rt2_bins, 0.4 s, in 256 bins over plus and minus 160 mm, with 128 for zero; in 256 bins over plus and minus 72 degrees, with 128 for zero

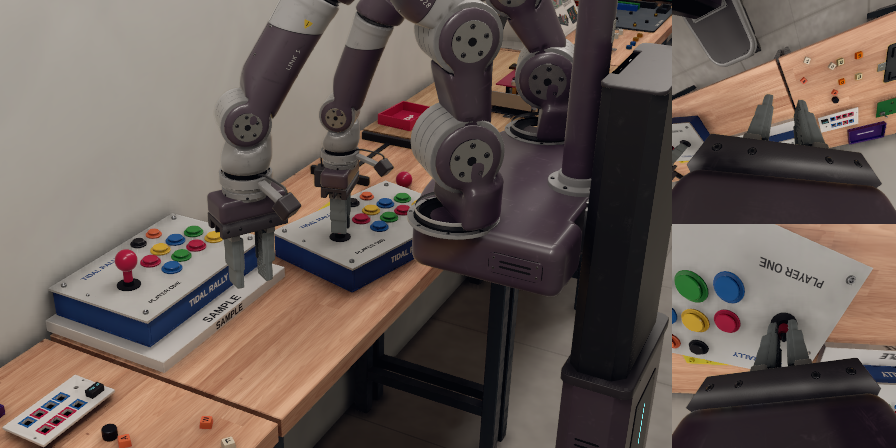R 400 -80 86, 0 0 -100, -26 97 0, 14. L 270 393 249, 0 0 -100, 50 86 0, 32. Base. Camera -410 1328 893, 45 -77 -44, -87 -50 -1

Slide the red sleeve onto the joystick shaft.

0 128 128 127 128 128 128 255 128 128 128 128 128 128 169 128 128 128
